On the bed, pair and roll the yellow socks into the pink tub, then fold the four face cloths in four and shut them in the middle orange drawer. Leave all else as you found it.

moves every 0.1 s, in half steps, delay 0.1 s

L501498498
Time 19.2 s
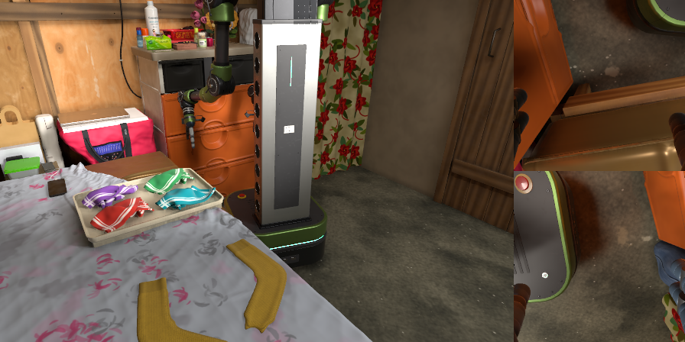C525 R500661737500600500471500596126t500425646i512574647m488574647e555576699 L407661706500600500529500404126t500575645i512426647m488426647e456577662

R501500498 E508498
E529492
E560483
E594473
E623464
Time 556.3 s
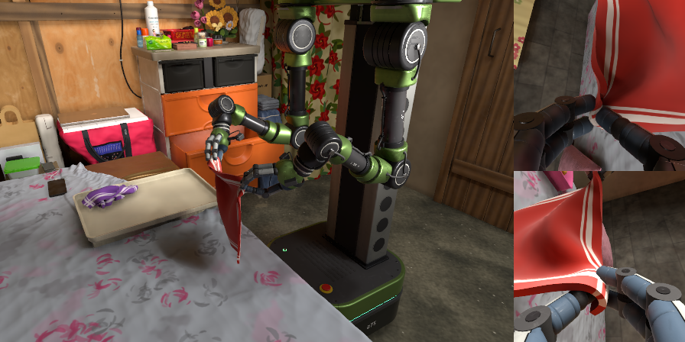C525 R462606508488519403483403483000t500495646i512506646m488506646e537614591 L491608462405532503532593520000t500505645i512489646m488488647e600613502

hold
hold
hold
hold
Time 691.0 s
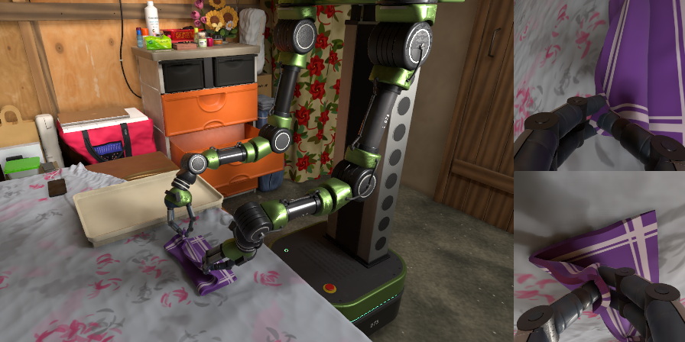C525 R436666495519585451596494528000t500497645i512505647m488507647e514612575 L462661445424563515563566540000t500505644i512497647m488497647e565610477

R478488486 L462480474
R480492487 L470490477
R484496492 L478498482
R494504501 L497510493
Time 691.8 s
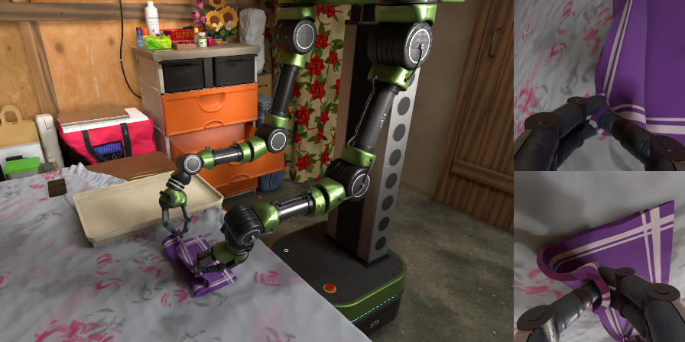C525 R434667493519585451596494528000t500497645i512505647m488507647e511611574 L459663444424563515563566540000t500505644i512497647m488497647e563608476

R520518517 L539530517
R521518515 L539530517
R521516515 L538528519
R521514515 L536526518
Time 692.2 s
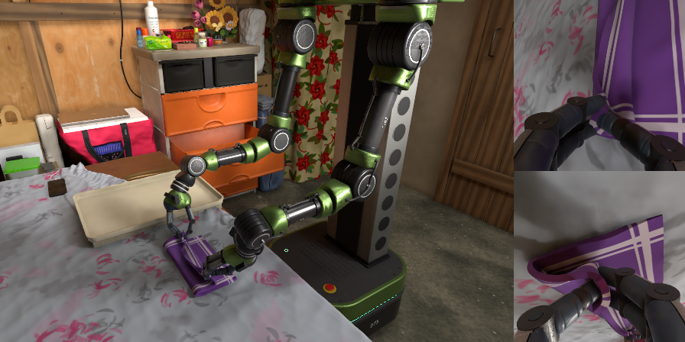C525 R437670496519585451596494528000t500497645i512505647m488507647e514612576 L465668447424563515563566540000t500505644i512497647m488497647e568611479

R519512514 L534524516
R516510512 L529518513
R513508510 L524514510
R509504508 L516508505
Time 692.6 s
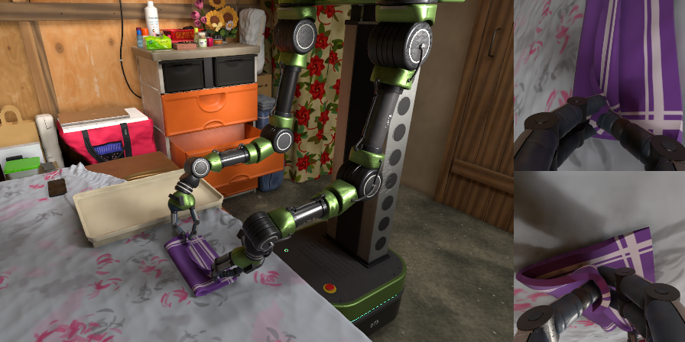C525 R439672497519585451596494528000t500497645i512505647m488507647e517613577 L469671450424563515563566540000t500505644i512497647m488497647e572612482

hold
hold
hold
R505500503 L506500501498498499500
R509502505 L510502506
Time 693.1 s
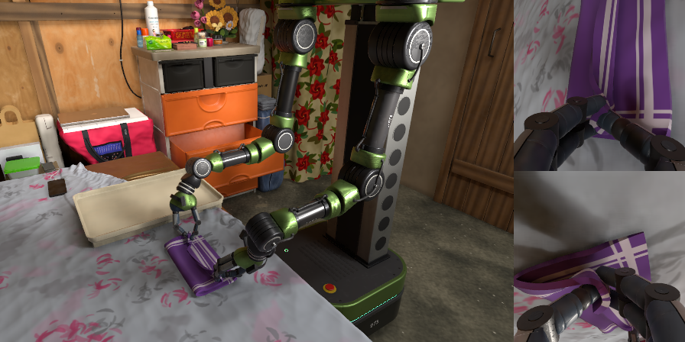C525 R440672498519585451596494528000t500497645i512505647m488507647e518613578 L470672450424563515563566540000t500505644i512497647m488497647e573612482

R513504506 L512504507
R513504506 L512502507497500501500
L509502505
hold
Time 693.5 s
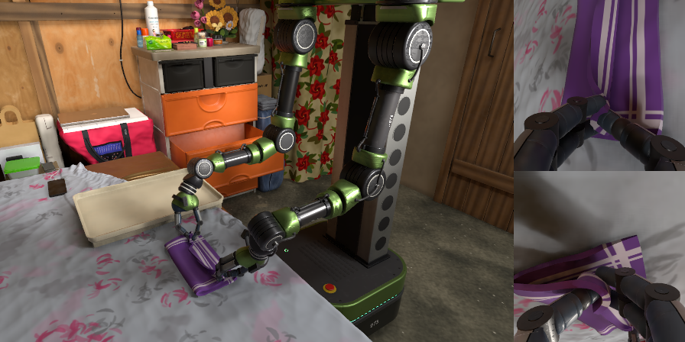C525 R442673498519585451596494528000t500497645i512505647m488507647e519613579 L472673452424563514563567540000t500505644i512497647m488497647e575613484

R503500502
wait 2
R504500500t500524484i500481489m500480489 L503498502t500478487i500520488m500519489
R508500502t500509493i500493495m500492495 L505496503t500492495i500506494m500506495
R510498504t500491499i500508499m500506499 L509496505t500508501i500490499m500491499
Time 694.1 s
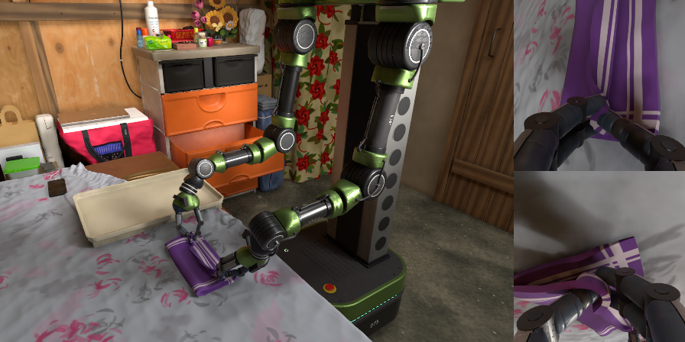C525 R442673498519585451596494528000t500496645i512505647m488507647e520613579 L472673452424563514563567539000t500505644i512497647m488496647e575613484

R513498506t500485500i500513500m500511500 L511496505t500514502i500486499m500486500
R514496508t500484501i500513500m500513500 L516496505502500501500t500517503i500485500m500485501
R514496511 L517494506i500490500m500489500
R518496516t500496500i500503500m500504500 L524496507t500504500i500496500m500496500
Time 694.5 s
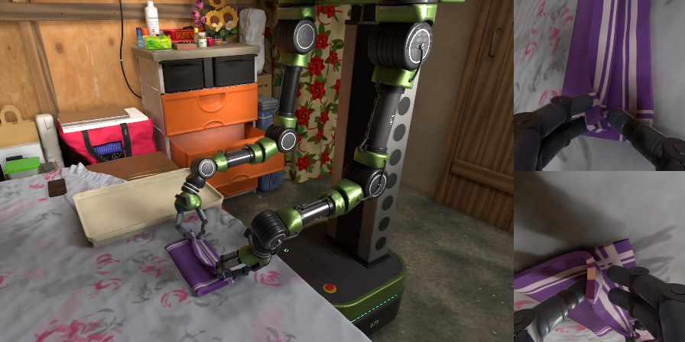C525 R444673500519585451596494528020t500481645i512518646m488518646e521614580 L474672453424563514563567540021t500520646i512482646m488482647e577613485

R521496523 L529496506500500500500
R526492530t500501500m500499500 L542494505t500498500i500501500m500501500
R528488538 L552490504
R524474541 L559478499
